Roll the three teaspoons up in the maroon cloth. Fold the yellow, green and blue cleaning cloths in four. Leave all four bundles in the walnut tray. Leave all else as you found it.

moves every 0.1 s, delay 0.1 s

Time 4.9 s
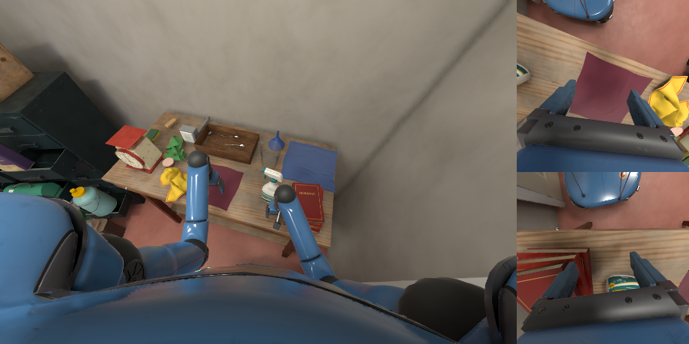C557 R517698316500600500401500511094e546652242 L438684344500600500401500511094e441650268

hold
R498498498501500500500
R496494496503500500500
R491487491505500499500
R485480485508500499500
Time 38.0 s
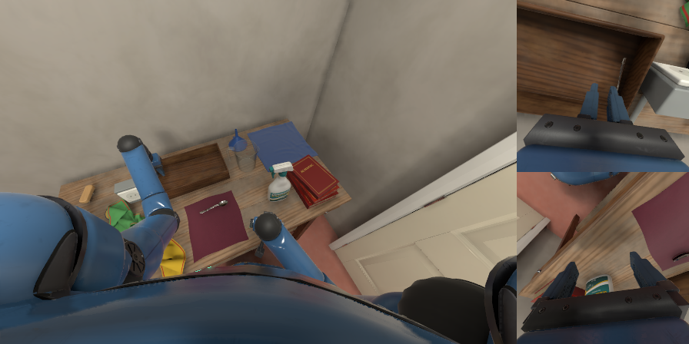C557 R502677301503595531401500511094e553653231 L374675360496599510409501459020e416639289

L498503498499500501500
L494506497497499501500
L489511495495498502500
L485515493494498503500
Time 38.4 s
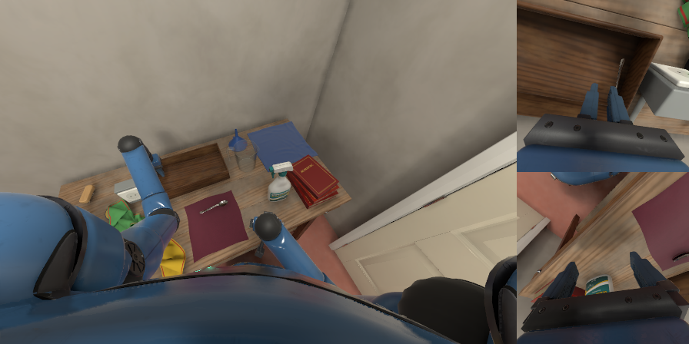C557 R502677301503595531401500511094e553653231 L372677359495600507409498458020e415638290

L487519492494499503500
L490520494494499503500
L493515497496499502500
L496509498498500501500
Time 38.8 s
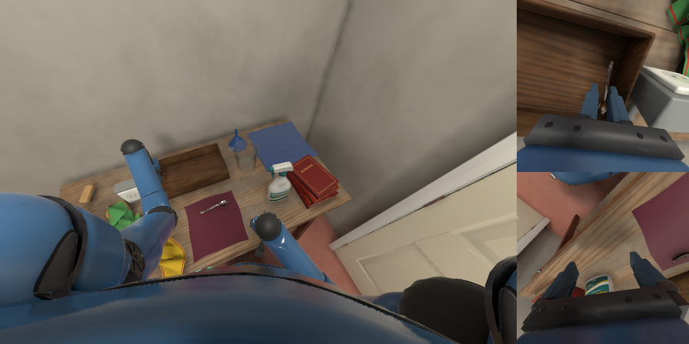C557 R502677301503595531401500511094e553653231 L367685356491600498410491457020e414637291

L499504499
L500501499
hold
hold
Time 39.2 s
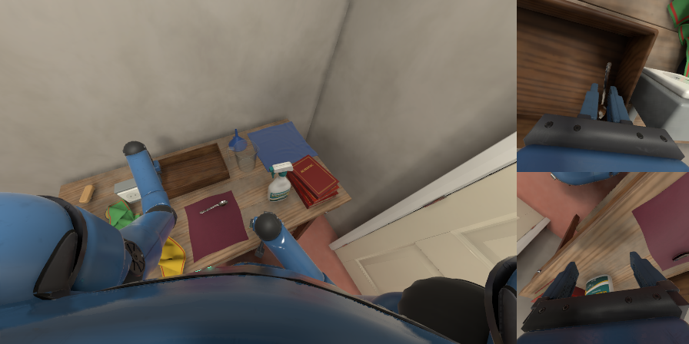C557 R502677301503595531401500511094e553653231 L366687356490599496410490457020e414637291

hold
L500501500
L500502500
L500503500
L500503500
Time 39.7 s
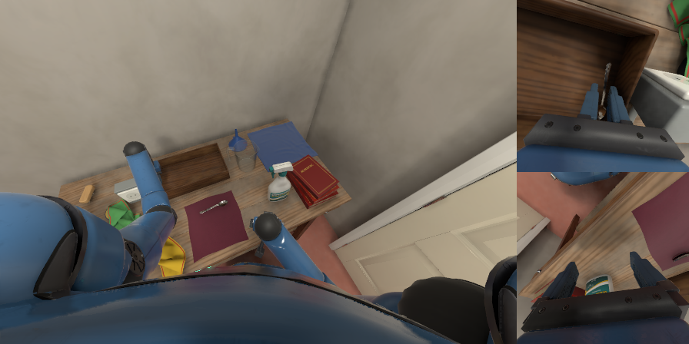C557 R502677301503595531401500511094e553653231 L366688356490599496410490457020e414637291

L499504500
L499504500
L500504500
L500504500
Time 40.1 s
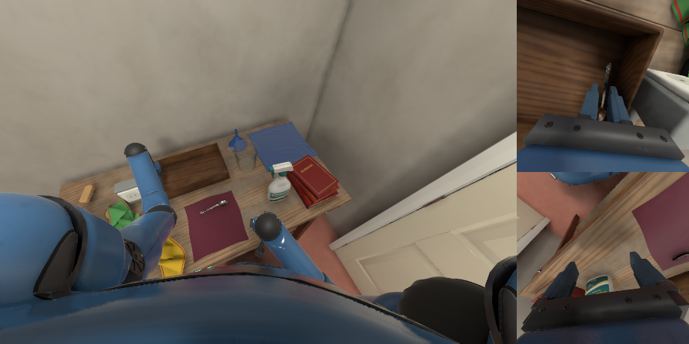C557 R502677301503595531401500511094e553653231 L366690356490599496410490457020e414637291

L500504499
L499503499500499500500
L499504500
L500504500
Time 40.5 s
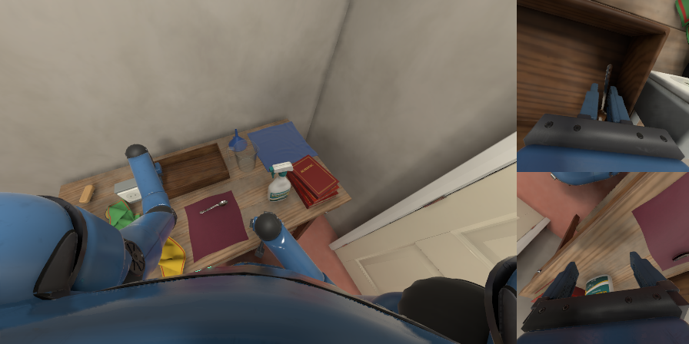C557 R502677301503595531401500511094e553653231 L365692356490599496411490456020e414637291

L500504500
L500504500
L500504500
L500504500
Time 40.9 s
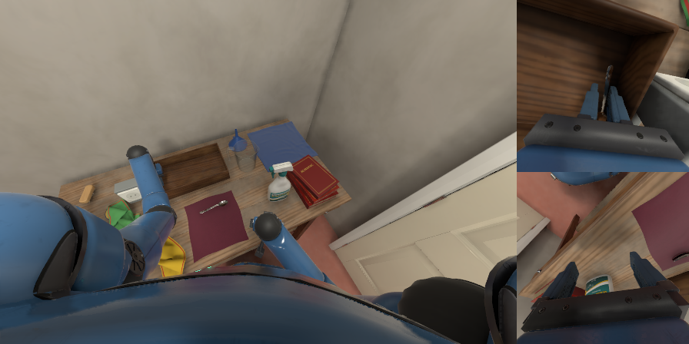C557 R502677301503595531401500511094e553653231 L365694356490599496411490456020e414637291

L500503499
L500502499
L500501500
hold
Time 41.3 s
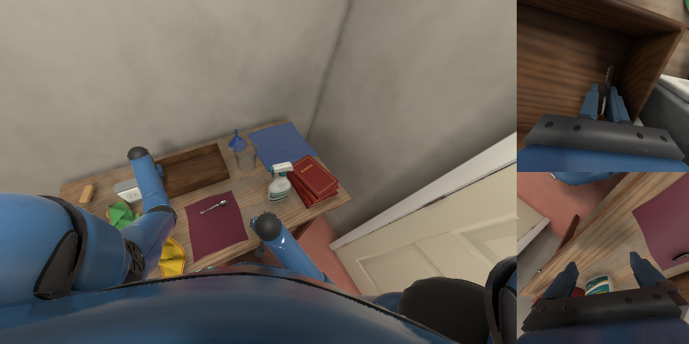C557 R502677301503595531401500511094e553653231 L365695356490599496411490456020e414637291

hold
L500501500500500500480
hold
hold
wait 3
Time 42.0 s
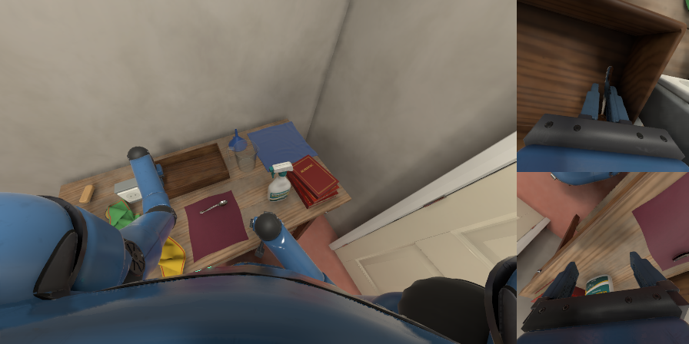C557 R502677301503595531401500511094e553653231 L365695356490599496411490456008e414637291

hold
hold
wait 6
L501495500
L503488501501500501500
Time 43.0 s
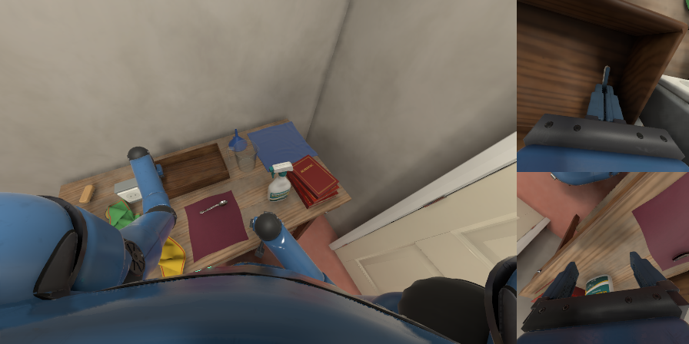C557 R502677301503595531401500511094e553653231 L365695356491599496411490456006e414637291

L507477502504499501500
L511468503507498501500
L514466503508497502500
L516468502509496502500
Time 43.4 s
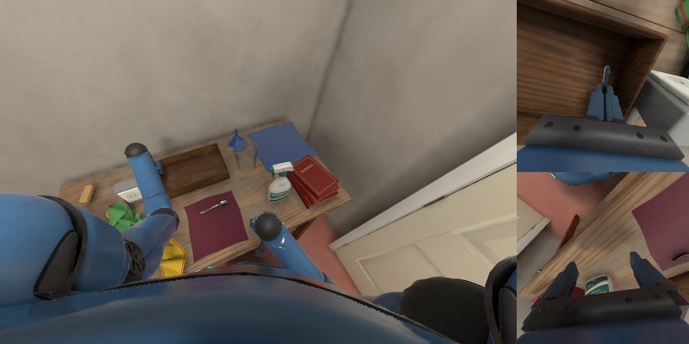C557 R502677300503595531401500511094e553653231 L369684357488599503412491454006e417640287

L518473499509494500500
L519480497509492499500
L520488494509489498500
L522493491509487497500
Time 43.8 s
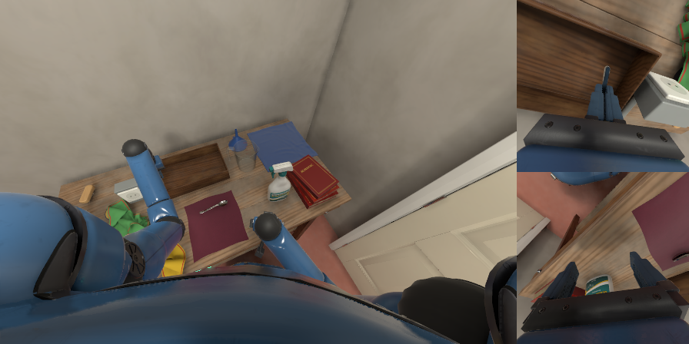C557 R502677301503595531401500511094e553653231 L376674357487598515416497446006e421643283

L523496490509486497500
L524497490508486497500
L524497489508486496500
L523498489507486496500
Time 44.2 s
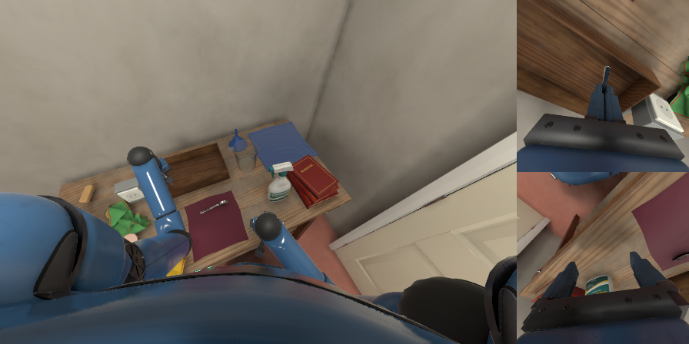C557 R502677301503595531401500511094e553653231 L388671352487596526432510428006e430649271

L523499489506486496500
L524500488504486495500
L525502487503485494500
L526502488503485493500
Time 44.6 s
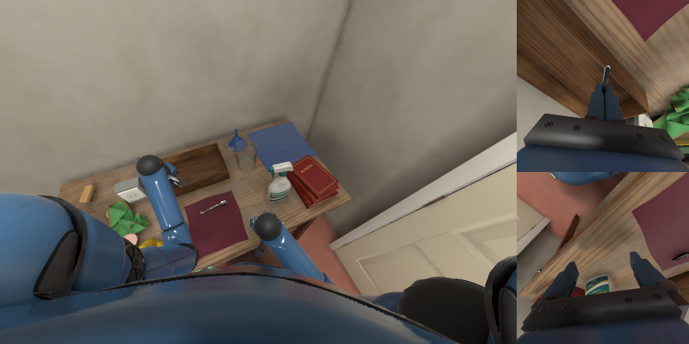C557 R502677301503595531401500511094e553653231 L397671347486594531448520417006e434651264

L525502488502485493500
L524502487502485493500
L525502487502485494500
L525502487502485494500
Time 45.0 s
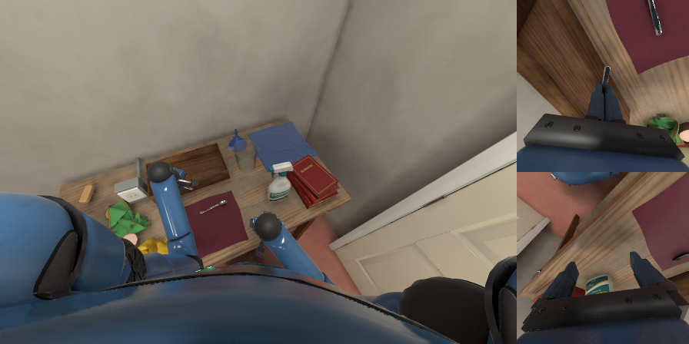C557 R502677301503595531401500511094e553653231 L409672341489594532475528408006e439652254

L525502487502485493500
L525502487502485493500
L525505487500485493500
L525508487498486493500
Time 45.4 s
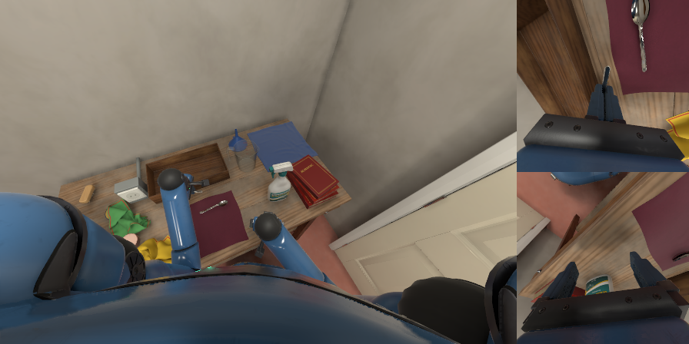C557 R502677301503595531401500511094e553653231 L421673335491594532500532405006e442653246

L524511487496488492500
L524513487493488491500
L524515487492489491500
L523517488491490491500
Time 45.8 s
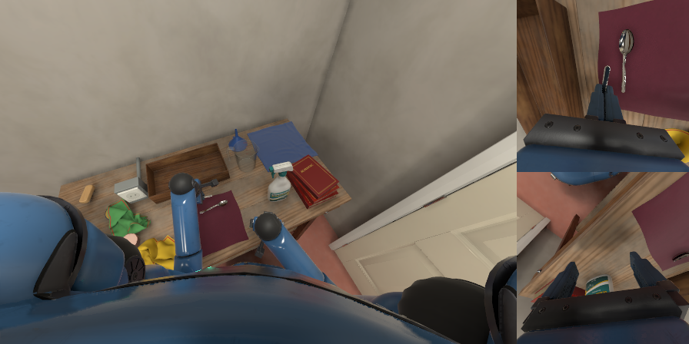C557 R502677301503595531401500511094e553653231 L432678329497597523522523405006e442653243

L521518489490490491500
L517519491490492491500
L511516494492495493500
L506510498495497496500
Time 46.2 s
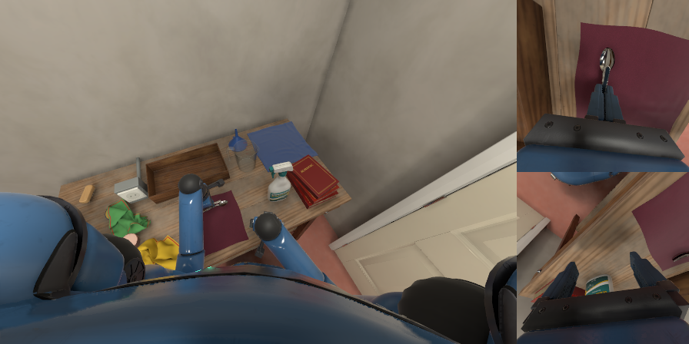C557 R502677301503595531401500511094e553653231 L440687325508599509537505407006e442653244

L502504499498499498500
hold
hold
hold
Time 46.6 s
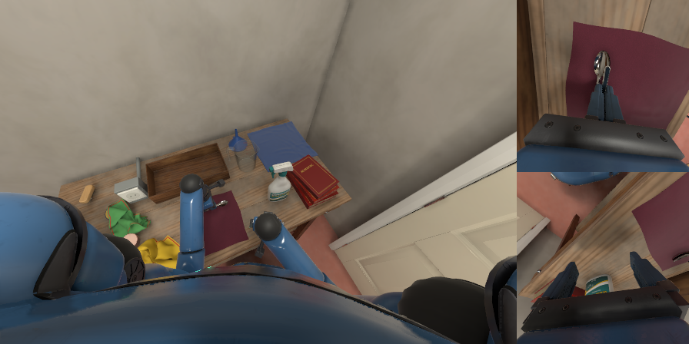C557 R502677301503595531401500511094e553653231 L441688324510599506539502408006e442653244

L500501501
hold
L500503501
L500504500
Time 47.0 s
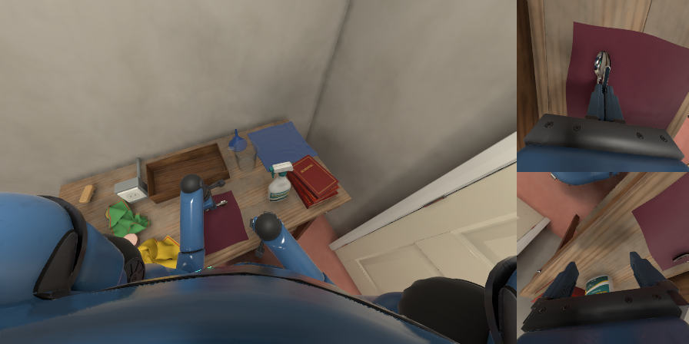C557 R502677301503595531401500511094e553653231 L441689325510599506538502408006e442653245

L500505500
L500504500
L500503500
hold
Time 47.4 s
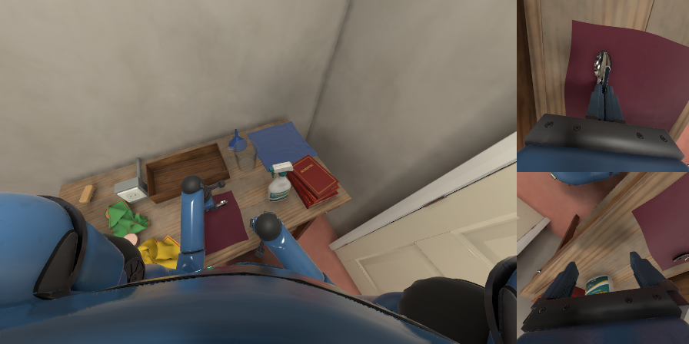C557 R502677301503595531401500511094e553653231 L441691325510599506538502408006e442653244

hold
L500500501
hold
hold
L500500499500500500513
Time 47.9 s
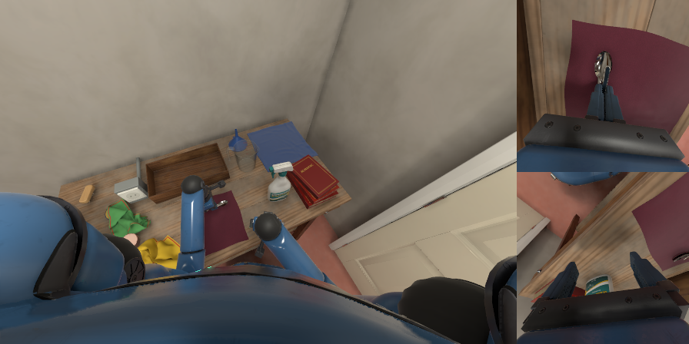C557 R502677301503595531401500511094e553653231 L441691325510599506538502408006e442653244

hold
hold
hold
hold
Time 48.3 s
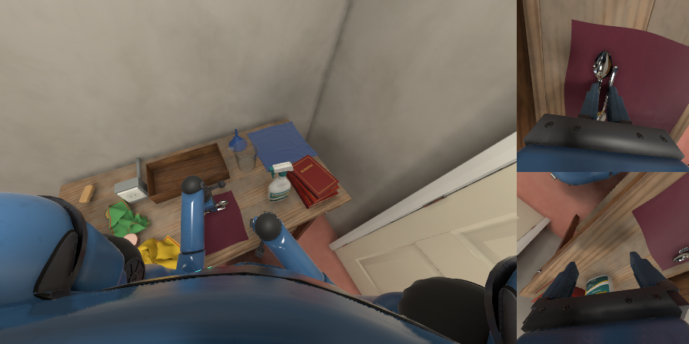C557 R502677301503595531401500511094e553653231 L441691325510599506538502408019e442653244

hold
L500499500
L500494500501500501500
L500489500502501503500
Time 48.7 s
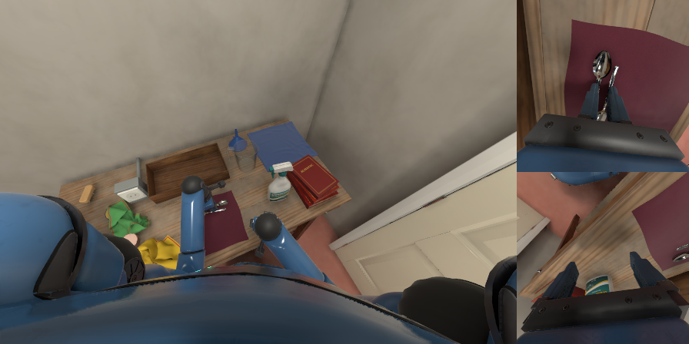C557 R502677301503595531401500511094e553653231 L441690325510599507538503408019e442653244

L500484499503505505500
L500480498503509506500
L500482497503512507500
L500487497503514507500
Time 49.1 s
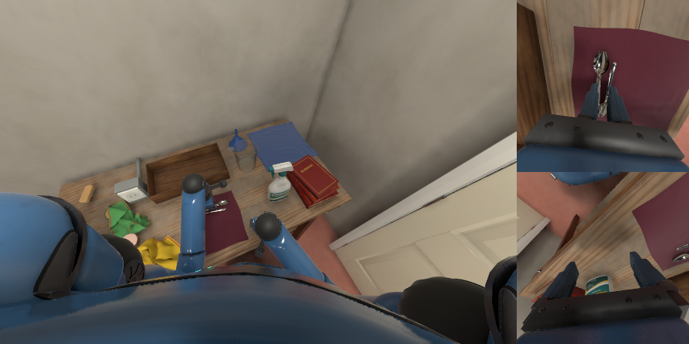C557 R502677301503595531401500511094e553653231 L441683324502599511526510404019e441653243

L500489497503516507500
L500489497503516506500
L501489497503515506500
L500489497503514506500
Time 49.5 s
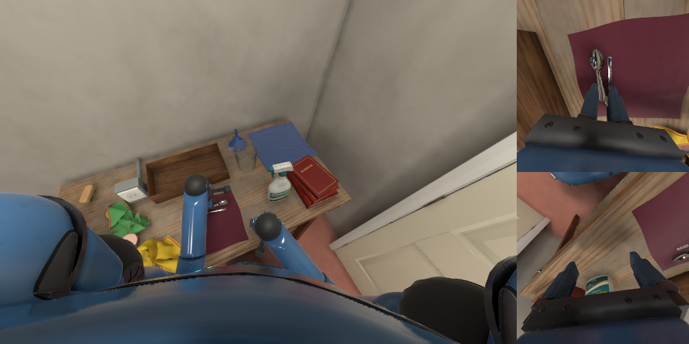C557 R502677301503595531401500511094e553653231 L441678323495599516501516401019e441652241

L500492498502511505500
L500496499501507503500
L500498499
hold
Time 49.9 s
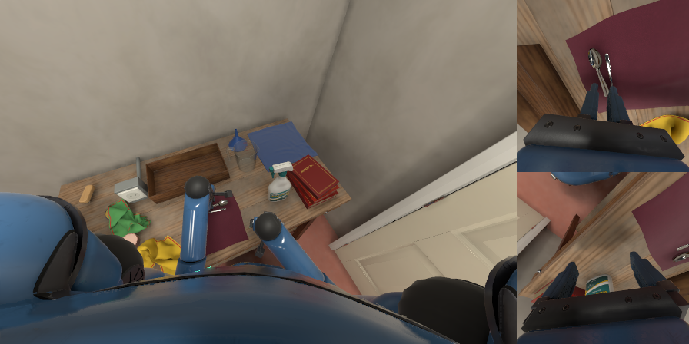C557 R502677301503595531401500511094e553653231 L441675322492598519488518402019e441652239

L500500500
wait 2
R500495500e500495500 L500495500e500495499
R500488500e500487500 L500487500e500487499
R500480500e500481500 L500480500e500481500
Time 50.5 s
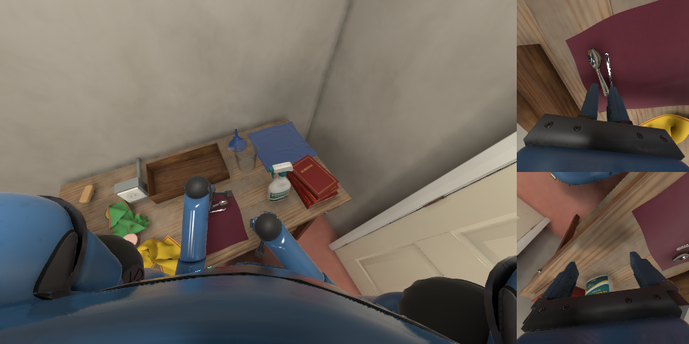C557 R502677301503595531401500511094e553652231 L441675322492598519489518402019e441651239

R500475500e499479501 L500476500e500479501
R500474500e498479501 L500474500e500479502
R500477500e499480501 L500476500e500480501
R500479500e500480500 L500479500e500480500
